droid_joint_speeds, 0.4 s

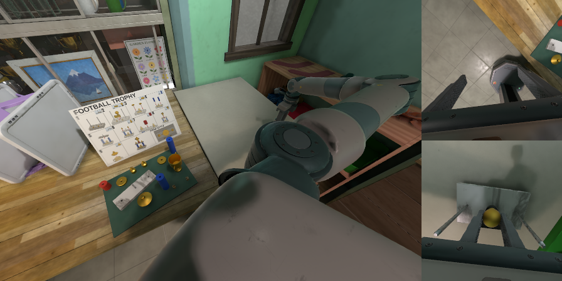R joints 90 118 -114 81 -86 67 -21, 120 -850 103, 0 0 -100, -29 -96 0, 41. L joints 108 72 -83 130 -70 104 -97, 410 364 396, 0 0 -100, 37 -93 0, 128. Torso joints 851. Base. Head -55 50. Camera 96 -65 714, 37 -53 -76, -82 -57 0

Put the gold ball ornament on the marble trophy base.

[0.03, -0.03, -0.11, -0.03, 0.01, -0.08, 0.00, 0.76, 0.00, 0.00, 0.00, 0.00, 0.00, 0.00, 0.00, 0.00, 0.000, 0.000, 0.000, 0.000, 0.00, 0.00]
